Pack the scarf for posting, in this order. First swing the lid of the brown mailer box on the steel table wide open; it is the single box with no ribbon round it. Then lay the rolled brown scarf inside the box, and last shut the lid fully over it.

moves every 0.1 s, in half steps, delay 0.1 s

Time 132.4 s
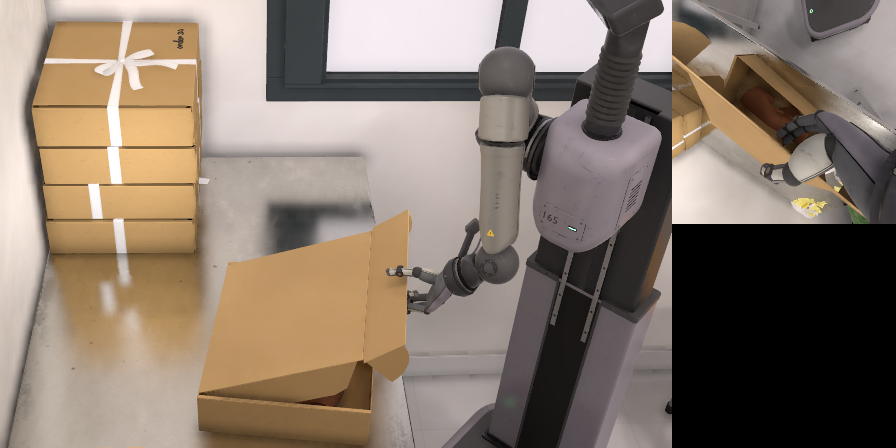C539 R542792568405510530510599500040t512513604i520566605m505566605r492534556e578697588

R538604497e448596437
R527594499500504500500e462588447
R521584499e468582457
R518578501e470578466
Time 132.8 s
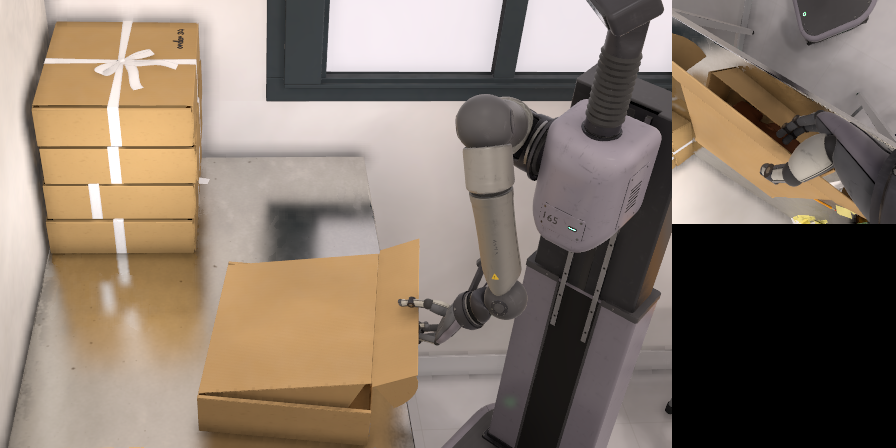C539 R548808568406510534510600499040t512513604i520566605m505566605r492534556e571711577

R516574500e468578473
R513570499e466578479
R510564501e478568482
R508544500
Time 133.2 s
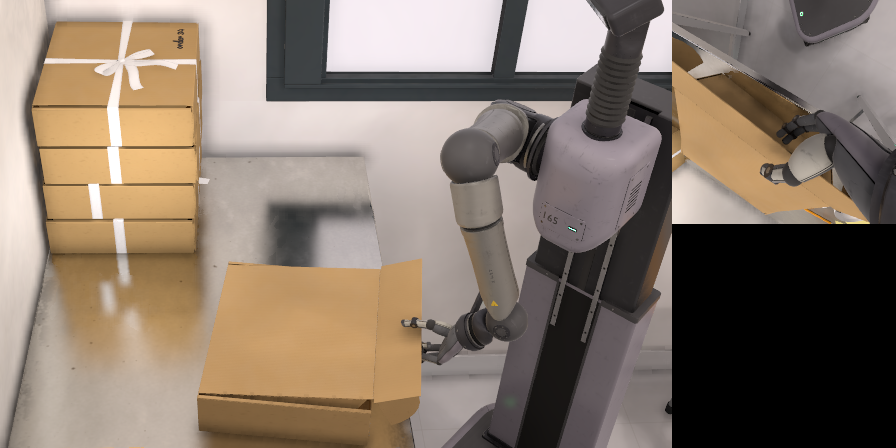C539 R550820567406510534510599499040t512513604i520566605m505566605r492534556e566724572

hold
hold
hold
hold
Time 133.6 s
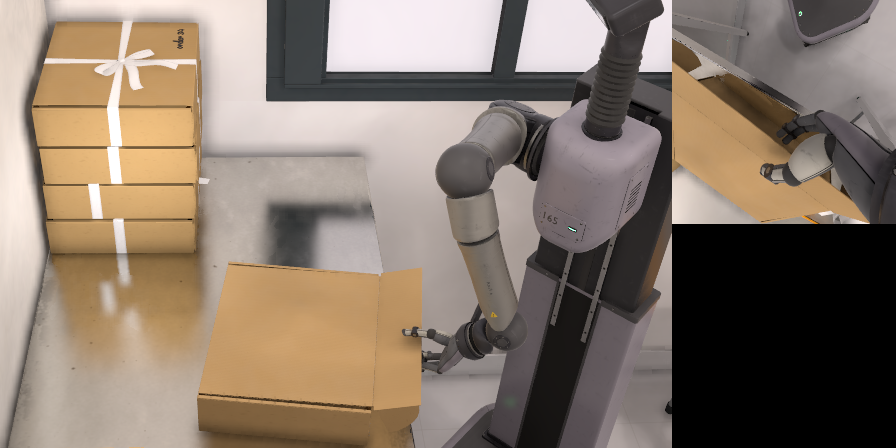C539 R551825567406510534510599499040t512513604i520566605m505566605r492534556e564730570

R504518501500500498500
R510536501499500496500
R514552501e492548490
R516556502500498494500t500501500e481556495
R516546502498498485500i500499500m500499500e467542506
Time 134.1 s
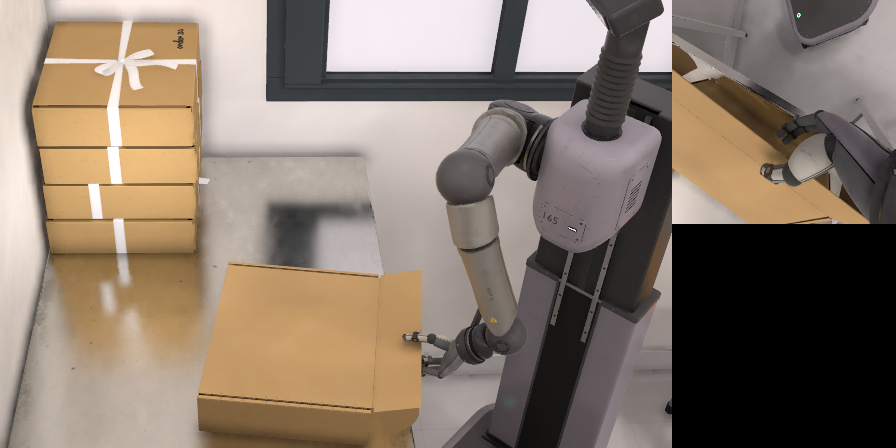C539 R552829568407511534512599499040t512513604i520566605m505566605r492534556e565733569

R518532502498496477500i500500501e463516515
R518516502496496466500t500505499i500498500m500498499r500500499
R520506501496496458500t500503500i500497500m500497500r500500499
R520498501495496453500t500503500i500498500m500498500
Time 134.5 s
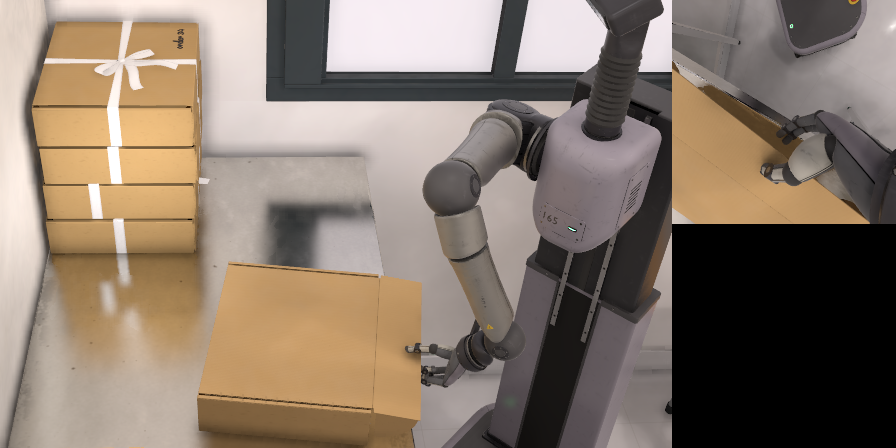C539 R555836568408521532522598498038t513514604i520565606m505565605r492534556e560738570

R518496501494496451500i500497500m500498500r500500501
R515496500494494451500t500502500i500499500
R508498502491494452500t500507499i500497499m500497499r500500499
R497500503491492452500t500504500i500495500m500496500r500500499e431490569
